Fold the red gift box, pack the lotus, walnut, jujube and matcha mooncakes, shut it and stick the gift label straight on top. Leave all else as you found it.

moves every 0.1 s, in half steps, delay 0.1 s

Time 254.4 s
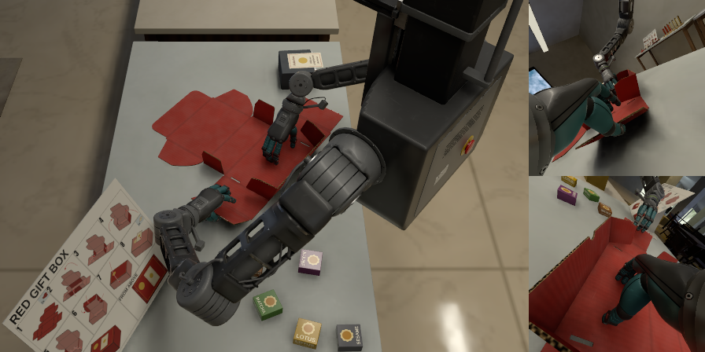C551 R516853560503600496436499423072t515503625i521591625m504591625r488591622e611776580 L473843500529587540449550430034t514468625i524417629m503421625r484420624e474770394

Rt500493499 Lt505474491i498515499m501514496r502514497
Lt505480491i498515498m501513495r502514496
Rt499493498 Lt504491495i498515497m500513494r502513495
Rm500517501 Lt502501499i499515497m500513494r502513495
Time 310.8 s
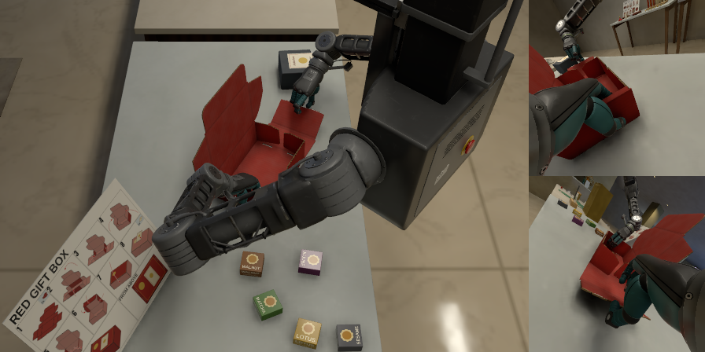C551 R530844596480594473446466423023t517521605i516575607m506543574r490540566e617772583 L493848509523597492441508420003t520462622i523443624m504445623r488445620e460760417

R490524464479498511500t502500500
R496536477481498509500t501497502
R498538479486498506500t500494504 Lr500499500
Rt500492506 Lt499473487
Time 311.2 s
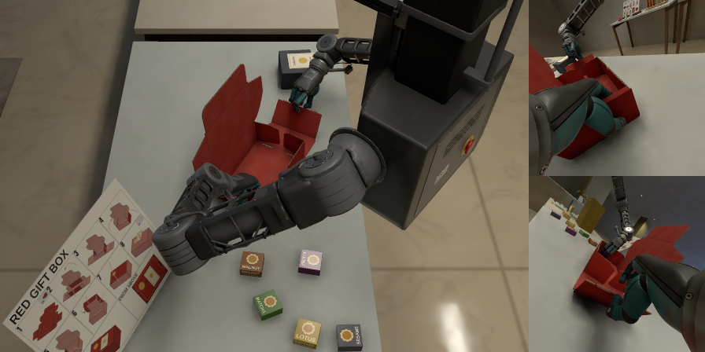C551 R529842593474589463449455427015t518529600i516575607m506543574r490540566e614774581 L493848509523597492441508420003t520462622i523443624m504445623r488446620e460760417

Rt500489507
Rt499488507 Lr500501500
Rt498487507
Rt498487506
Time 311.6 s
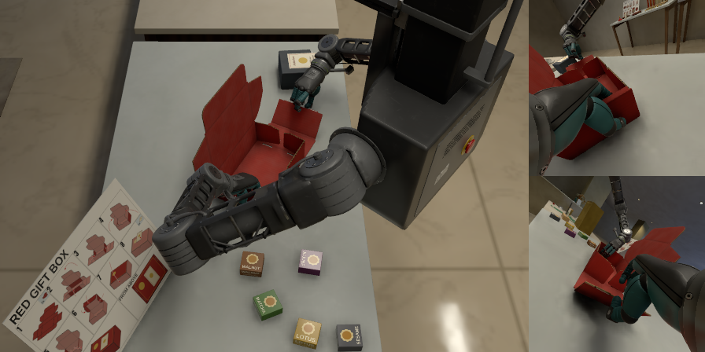C551 R530843594472588461449452428019t517525603i516575607m506543574r490540566e613775581 L493848509523597492441508420003t520463622i523444624m504445622r488445621e460760417

Rt498489505 Lr500499500
Rt500501500
Rt501506501i500503505m500500503r500500501
Rt503501509i500512514m499501518r500499512 Lr500501500
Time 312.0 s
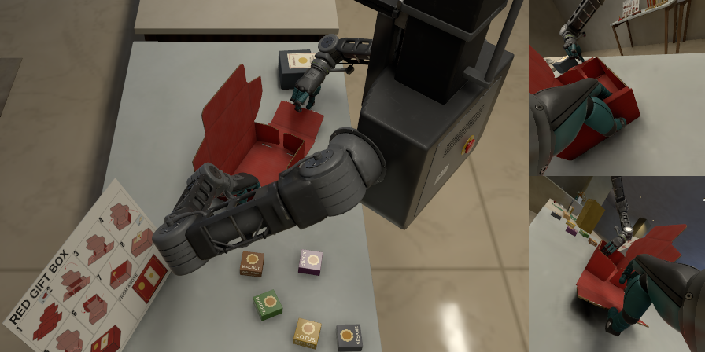C551 R530844595473589462449454428034t514510609i516575607m506543574r490540566e613775581 L493848509523597492441507420003t521463623i522445624m504446622r488445620e460760416

Rt500490515i502523516m498520540r499508536
R490520464t500482514i503524510m498550545r497542552
Rt502493507i505513503m499558529r498559541 Lr500499500
Rt503504504i503504500m500542509r499553517 Lt499473487i498514493
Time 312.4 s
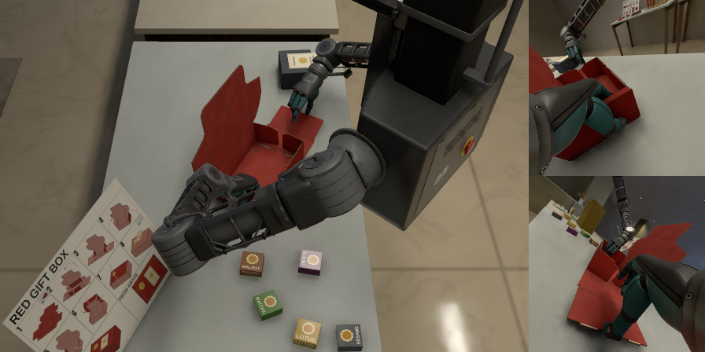C551 R529846591473588461450453428081t511486619i518600625m504564616r489550606e612776580 L493848508523597492441507420003t520463622i522444624m504446622r488446620e460760417

Rt505507504i502502500m500519500r500525501
Rt505509504r500512498 Lr500501500
Rt506511504 Lt499475488
R503502497t506513505
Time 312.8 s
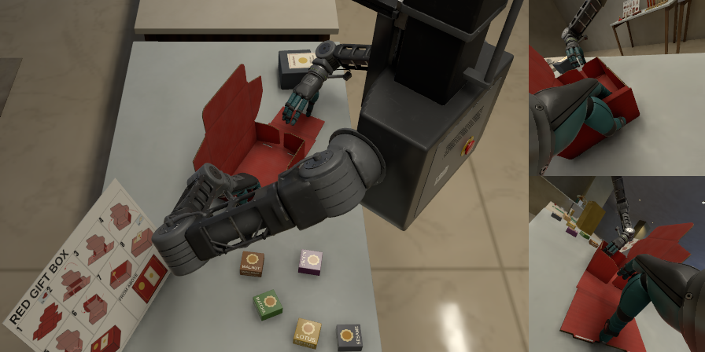C551 R529846591473587460450452428096t512481620i521605624m504606626r488602623e611776580 L494848509523597492441508420003t520462622i523443624m504445622r487445621e460760417

R510502507t506514505 Li497516493m501503498r500499500
R517502514499502501500t505515505i500502499
R519500518t504514504
R519500518497502500500 Lr500501500
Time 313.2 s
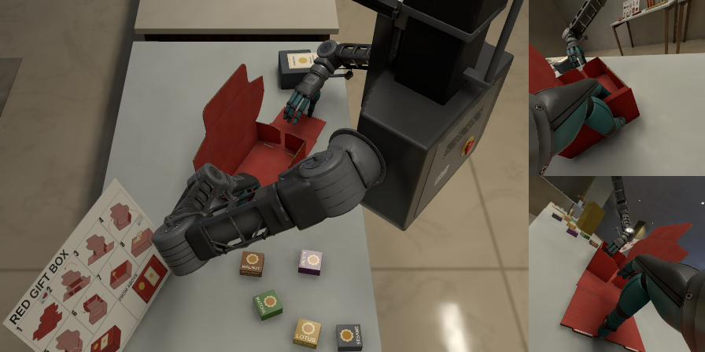C551 R530846592472587460450451428096t516487623i521603625m504606625r488606622e612776580 L494848509523597492441508420003t520461622i520443624m505444622r487445621e460760417

R512500511
Rt501502501
Rt500499500
Rt500498500 Lt501476489m500505498r501500500
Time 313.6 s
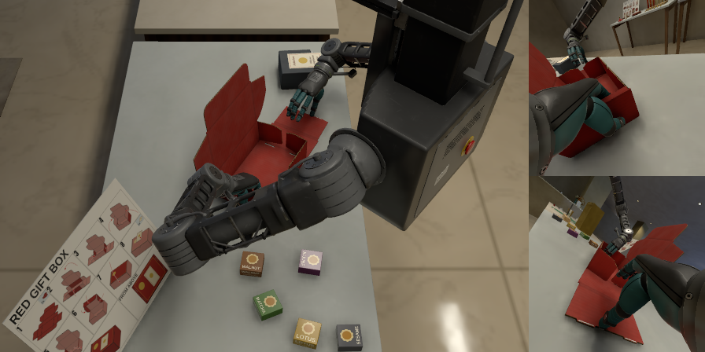C551 R533846595472587459450450429093t518496625i521602626m504606625r488606622e612775580 L494848509523597493441508420003t519461622i520443624m505444622r487445621e460760417

R501500501t499497499
Rt499496499
R502500504t499495498
R503500506t499495498 Li500517492r500502499
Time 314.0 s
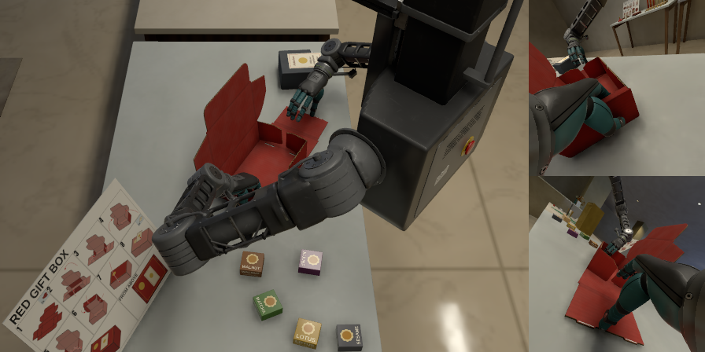C551 R533846594472587459450450429095t517494625i521602626m504606625r488606622e612775580 L494848509523597493441508420003t519461622i520442624m505444622r488445621e460760417

Rt498494498
hold
Rt499498499
hold
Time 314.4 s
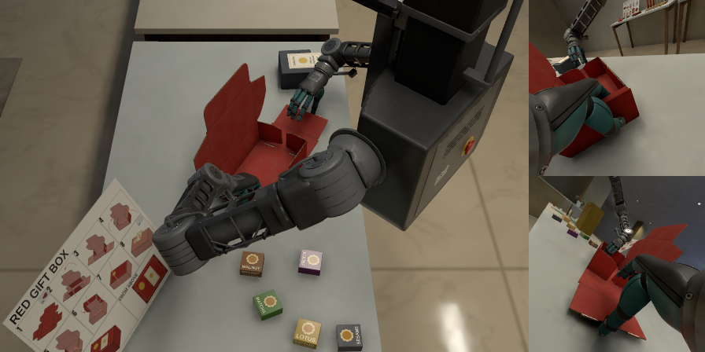C551 R533846595472587459450450429096t515488623i521602626m504606625r488606622e612775581 L494848509523597493441508420003t519461622i520443624m505444622r488445621e460760417

Rt500510502i500506498m500493500r500496500
Rt499521502i501500500m500485501r499487502
Rt499534503i501485503m499485501r498485503
Rt496531501i503485504m498489502r496485502 Lt502477489
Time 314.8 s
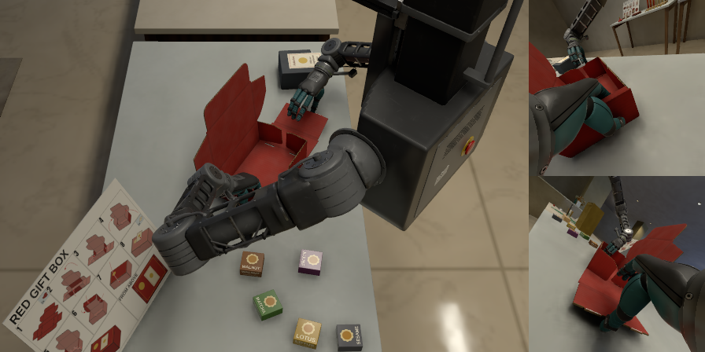C551 R533846595472587459450450429090t515497624i521604625m504599626r487601623e612775581 L494848509523597493441508420003t519461622i520443624m505444622r488445621e460760417

Rt500502500i502485503m499485499r498485500
Rt500504498i501485501m500485498r500485500
Rt501516499i499485501m501486498r501485499
Rt501522499i499485500m501486497r501486498
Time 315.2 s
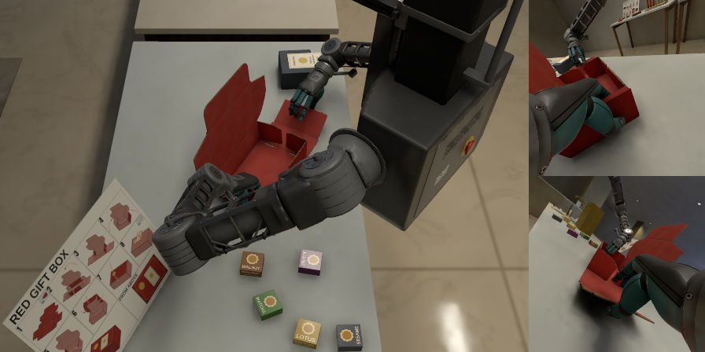C551 R533846595472587459450450429050t513516625i524583629m503580626r485580624e612775581 L494848509523597493441508420003t519461622i520443624m505444622r488446621e460760417

Rt502523497i499485499m501486496r502486497
Rt505527492i499486498m501487495r502486496
Rt506526490i499491498m501487494r502487495
Rt507524489i499493498m501488493r502487494
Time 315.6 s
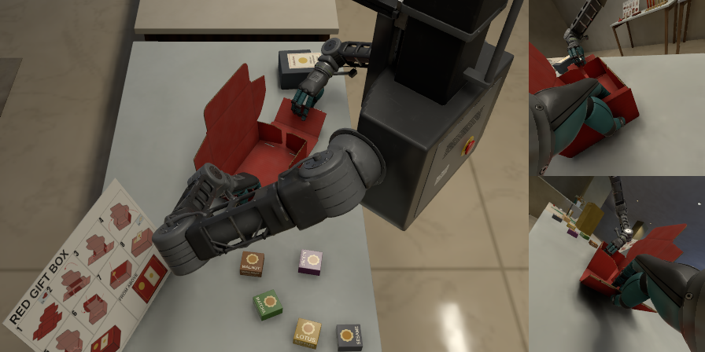C551 R533846595472587459450450429004t515544623i522563628m504562621r487562621e612775581 L494848509523597493441508420003t519461622i520443624m505444622r488446621e460760417

Rt506520490i499491497m500488493
Rt506518492i499488496r501487494
Rt505516493i499486495
R497492494t505515493i498486495
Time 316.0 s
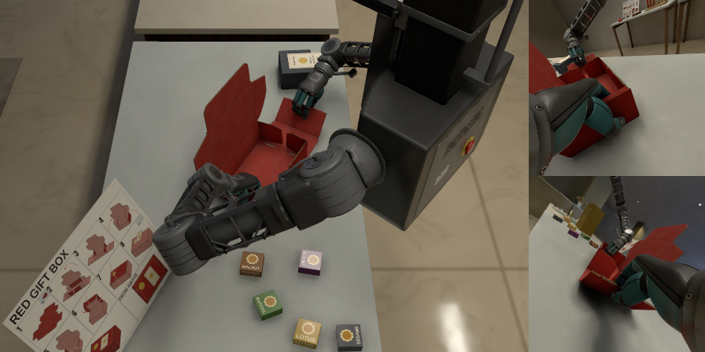C551 R533846595472587459450450429000t516545623i522558627m504559619r487559620e611775581 L494848509523597493441508420003t519461622i520443624m505444622r488446621e460760417

R492476485t504514494i498486495
R488458475506502497500t502515493i498486494m501493496e546484510
R485444469515502492500 Lt503477490m500505497r499501500
R480440463524500486500
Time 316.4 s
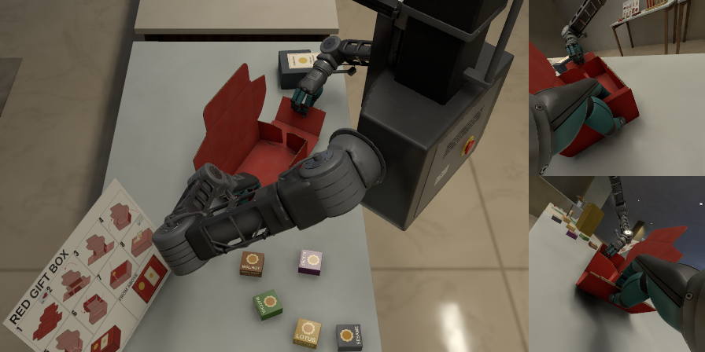C551 R532843593472587460450451429000t517540624i520552625m504554617r487555618e616774581 L494848509523597493441508420003t519461622i520443624m505444622r488446621e460760417

R477442454526500486500 Lt503476489i500516493r500499500
R473444447529502486500 Lr500497501
R469452439531502485500 Li500514494m500504498r500499500
R465460432532500483500t500508498 Lr500502499
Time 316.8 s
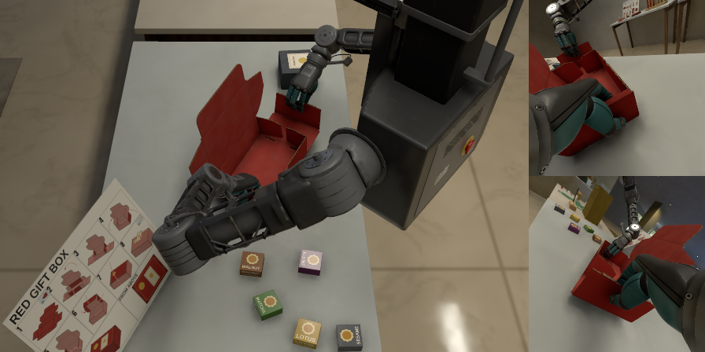C551 R527830584482596479446473421000t516537624i519550624m504554617r487555618e626767585 L494849509523597492441508420003t520462623i521444623m504445621r488445621e460760417

R462468424532500483500t501515496
R459478418532502486500t502521495i500493497r501492495
R457488417532502486500t503527493m500494496r501492495 Lt502473487i499512495m500502499
R457500417531500485500t505533489m500494495r502491495
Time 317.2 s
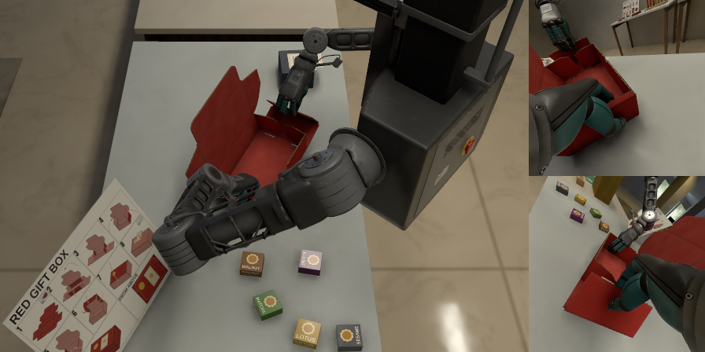C551 R521823571496600504444501417009t512526627i519547623m504553617r487553618e622763588 L493849509523597492441508420003t520463623i521444623m504445621r487446620e460760417

R459510424531500485500t506534487m501494496 Lt502476489i499514494m500504499
R468516440531502485500
R482518464531502485500
R495520490529502486500
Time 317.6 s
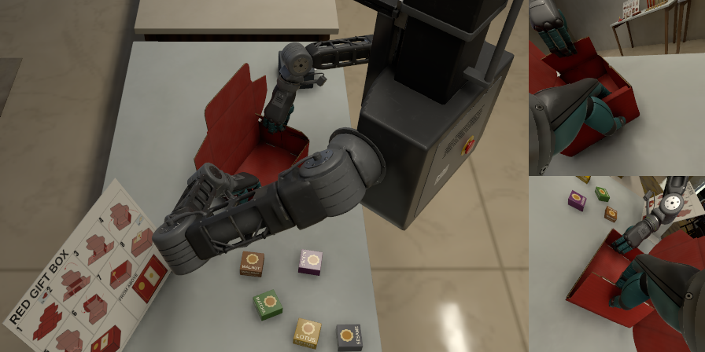C551 R514823558505597524446523419001t514532626i519546623m505551615r488552616e607767587 L494849509523597493441508420003t520461622i522442624m504444622r487445620e460760417

R504518507525500488500t504520494
R512524522522502488500t505528490i500496498
R518530533519502491500t506534486
R520534537517502491500t506534486r501492496
